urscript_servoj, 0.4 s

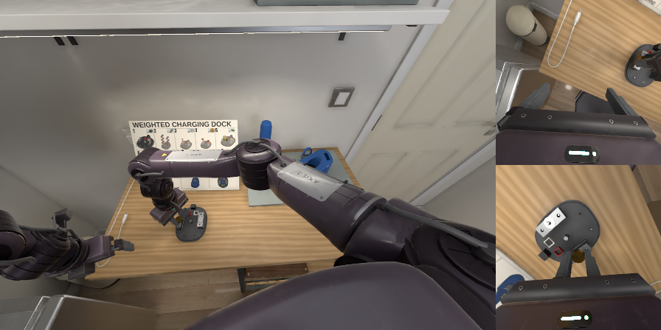R joints 75 -9 -93 51 -80 -12 113, 497 87 48, 0 0 -100, -59 80 0, 23. L joints 116 67 -131 128 -62 -15 146, 412 270 135, 24 0 -97, 0 -100 0, 110. Torso joints 864. Base. Camera 129 -28 673, 61 -27 -75, -40 -92 0
servoj([1.3018, -0.1530, -1.6249, 0.8942, -1.3882, -0.2041, 1.9701]) # right
rq_move(201) # right
servoj([2.0222, 1.1669, -2.2905, 2.2330, -1.0888, -0.2535, 2.5449]) # left
rq_move(0) # left
set_torso([0.864])
set_base([0.000, 0.000, 0.0000])

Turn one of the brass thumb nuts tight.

servoj([1.3030, -0.1602, -1.6267, 0.8792, -1.3879, -0.1997, 1.9630]) # right
rq_move(166) # right
servoj([2.0214, 1.1662, -2.2908, 2.2317, -1.0877, -0.2533, 2.5441]) # left
set_base([0.000, 0.000, -0.0001])
